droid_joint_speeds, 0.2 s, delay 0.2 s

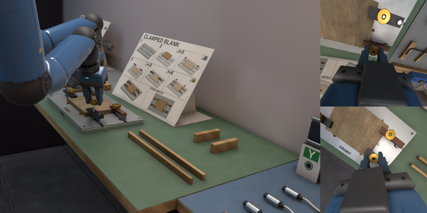R joints -46 8 97 0 -81 1, 424 144 86, 29 29 -91, 71 -70 0, 28. L joints 19 16 89 0 -105 166, 509 362 83, 0 0 -100, -9 100 0, 28. Torso joints 782. Base. Camera -15 -838 429, 55 77 -31, 83 -56 8

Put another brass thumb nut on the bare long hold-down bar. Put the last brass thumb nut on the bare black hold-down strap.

[0.00, -0.01, -0.09, 0.00, 0.10, 0.00, 1.00, 0.00, -0.01, -0.09, 0.00, 0.09, 0.00, 1.00, 0.000, 0.000, 0.000, 0.00]
